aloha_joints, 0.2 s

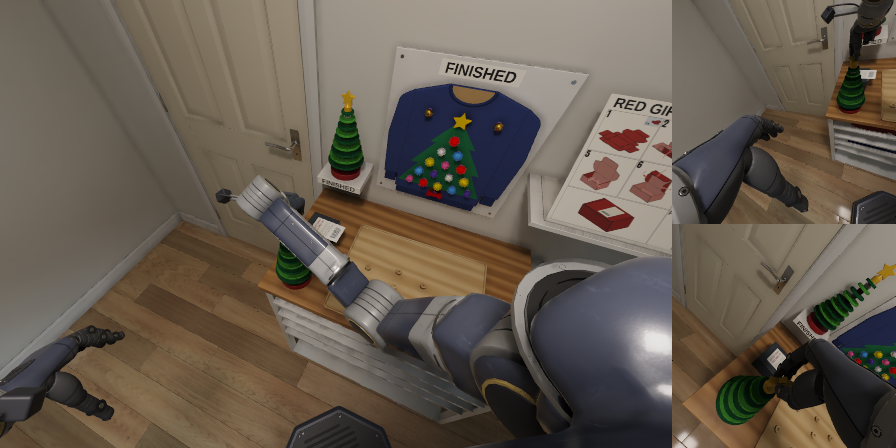R joints -15 40 -14 69 -22 -88 56, 601 -81 282, 0 1 -100, 84 -54 -1, 5, tips 13 37 124, 24 54 125, 6 60 125, -10 43 56, -22 42 51. L joints -63 -44 89 134 61 -81 14, 331 272 366, 0 -26 -97, -100 0 0, 96, tips 15 12 123, 21 -106 124, 4 -106 125, -13 -107 122, -28 -104 102. Torso joints 818. Base. Head -22 50. Camera 101 -28 855, 60 -24 -77, -37 -93 0
[-1.098, -0.775, 1.559, 2.342, 1.063, -1.408, 0.239, 1.00, 0.015, 0.012, 0.123, 0.021, -0.106, 0.124, 0.004, -0.106, 0.125, -0.013, -0.107, 0.122, -0.028, -0.104, 0.102, -0.257, 0.700, -0.240, 1.208, -0.385, -1.543, 0.985, 0.05, 0.013, 0.037, 0.124, 0.024, 0.054, 0.125, 0.006, 0.060, 0.125, -0.010, 0.043, 0.056, -0.022, 0.042, 0.051, 0.818, 0.000, 0.000, 0.000, -0.384, 0.872]

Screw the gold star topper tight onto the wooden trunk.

[-1.105, -0.776, 1.562, 2.339, 1.062, -1.409, 0.242, 1.00, 0.015, 0.012, 0.123, 0.021, -0.106, 0.124, 0.004, -0.106, 0.125, -0.013, -0.107, 0.122, -0.028, -0.104, 0.102, -0.368, 0.852, -0.175, 0.933, -0.515, -1.714, 1.423, 0.00, 0.018, 0.059, 0.115, 0.021, 0.044, 0.121, 0.005, 0.051, 0.121, -0.010, 0.043, 0.056, -0.021, 0.042, 0.051, 0.818, 0.000, 0.000, 0.000, -0.383, 0.872]
